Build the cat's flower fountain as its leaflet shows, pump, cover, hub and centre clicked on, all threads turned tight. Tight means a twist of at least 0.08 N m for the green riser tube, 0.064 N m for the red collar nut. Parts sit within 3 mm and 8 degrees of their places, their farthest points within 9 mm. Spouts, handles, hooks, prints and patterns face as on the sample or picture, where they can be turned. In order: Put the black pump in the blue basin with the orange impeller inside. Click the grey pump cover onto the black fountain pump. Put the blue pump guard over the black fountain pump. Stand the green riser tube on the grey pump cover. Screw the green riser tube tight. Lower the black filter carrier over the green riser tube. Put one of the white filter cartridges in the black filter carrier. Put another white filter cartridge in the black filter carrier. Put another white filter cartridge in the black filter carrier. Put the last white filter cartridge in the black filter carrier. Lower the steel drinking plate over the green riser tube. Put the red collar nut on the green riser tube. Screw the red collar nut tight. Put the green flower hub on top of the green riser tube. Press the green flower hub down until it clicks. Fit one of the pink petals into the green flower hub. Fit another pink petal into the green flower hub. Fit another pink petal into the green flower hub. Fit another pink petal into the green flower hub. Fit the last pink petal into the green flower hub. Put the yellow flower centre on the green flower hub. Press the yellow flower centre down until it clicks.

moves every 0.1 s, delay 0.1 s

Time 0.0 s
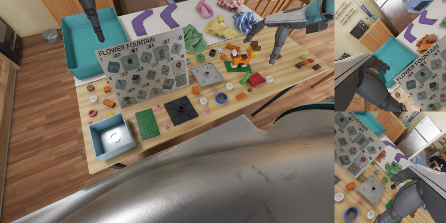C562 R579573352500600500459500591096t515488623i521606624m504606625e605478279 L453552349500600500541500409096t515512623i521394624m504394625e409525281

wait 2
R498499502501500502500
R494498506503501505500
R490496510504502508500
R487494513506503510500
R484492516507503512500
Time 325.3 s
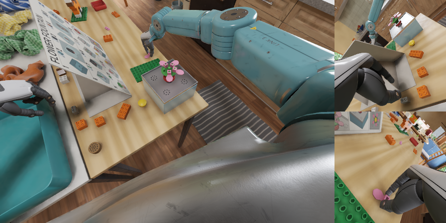C562 R478618403500600500435500576003t515533625i516560626m507543574e541550334 L413582301496599512435507424011t515472624i515435626m506457574e373548212

Rt500506499i501494500
Rt500505498i500495498
R500500500t501509497i501492497m500500498
R500489500t502513495i502489495m500500497
R501475499m500500497e510481506
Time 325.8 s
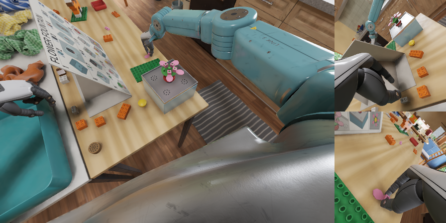C562 R478616403500600500435500576001t515535625i516558626m507543572e542549335 L413582301496599512435507424011t515472624i515435626m506457574e373548212

R502465497t501512496m500500497e516473507
R503462492500501500500t501511497m500500497
R506466481500504500500
R510471469500506500500m500500497
R513474460499507500500
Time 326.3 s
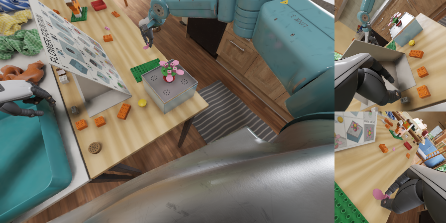C562 R481599396500600501439499579000t515535625i516558625m507543568e555533338 L413582301496599512435507424011t515472624i515435626m506457574e373548212

R513473457499507500500m500500497
R514473456499508500500e529475496
R514473455499508500500m500500497e524477495
R514472455499508499500e521479494
R514473455499508499500e518483494
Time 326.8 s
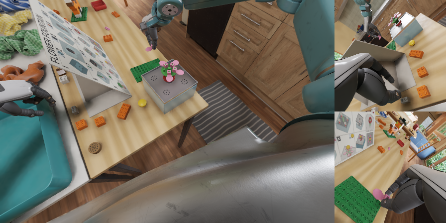C562 R488584373500600501450499587001t515535625i516558625m507544564e571521336 L413582301496599512435507424011t515472624i515435626m506457574e373548212

R514473456499508500500m500501499e516482493 L500500500e500497500
R514473456499507500500
R513473457499507499500
R512479459499507499500
R511493464499507499500
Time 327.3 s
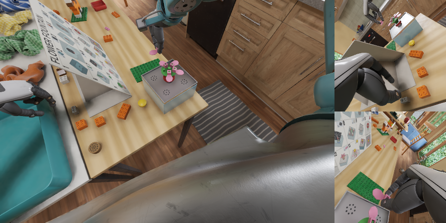C562 R495571350499600501462499593001t515535625i516558625m507545563e578513332 L413583301496599512435507424011t515472624i515435626m506457574e373547212

R510508469499506499500e498498500
R506520480e494503502
R502525491
R500518497
hold
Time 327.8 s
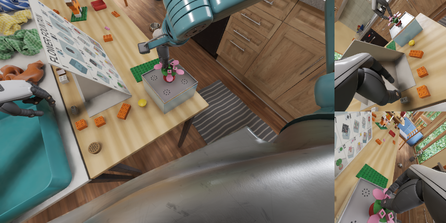C562 R498579341500600500468500595001t515535625i516558625m507545563e577515333 L413582300496599512435507424011t515472624i515435626m506457574e373547212

hold
hold
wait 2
R500501500500502500500
R501502500500506500500
R501503500499506500500
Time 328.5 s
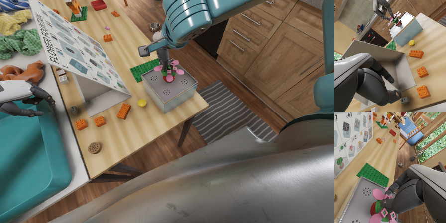C562 R498579341500600500469500595001t515535625i516558625m507545563e576515333 L413582301496599512435507424011t515472624i515435626m506457574e373547212

R501504500
R500504500
R500505500
R500505500
R500500500t502512497
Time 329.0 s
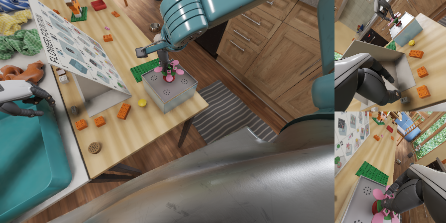C562 R498581341500600499473501596001t515535625i516558625m507545563e575516334 L413582301496599512435507424011t515472624i515435626m506457574e373547212

hold
hold
hold
hold
hold
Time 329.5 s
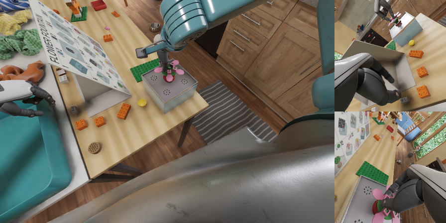C562 R498581341500600499473501596001t515535625i516558625m507545563e575516334 L413582301496599512435507424011t515472624i515435626m506457574e373547212

R500497500
R500495500
hold
hold
hold
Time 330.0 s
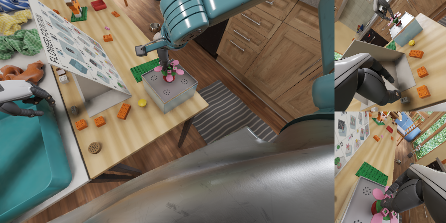C562 R498579341500600499473501596001t515535625i516558625m507545563e575515334 L413582301496599512435507424011t515472624i515435626m506457574e373547212

R500500501499500500500
R500500501496500500500
R501500502494501500500
R501501502494501500500
R500502502496500500500
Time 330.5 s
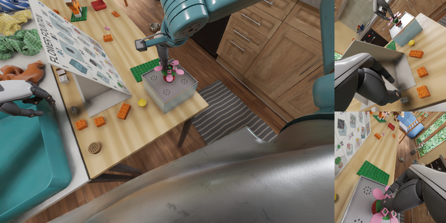C562 R499579341500600492474508596001t515535625i516558625m507545563e576516333 L413582301496599512435507424011t515472624i515435626m506457574e373547212

R499503502
R499503501499500500500
R500503498
R501502498
R502502500
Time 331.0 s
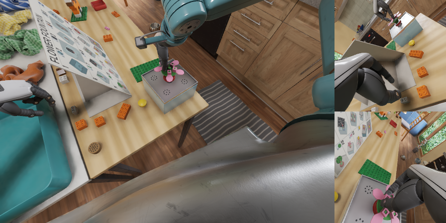C562 R499580341500600490474510596001t515536625i516559625m507545563e577516333 L413582301496599512435507424011t515472624i515435626m506457574e373547212

R501502501
R499502500
R499502499
R502502499
R502503499t503511496i501490497
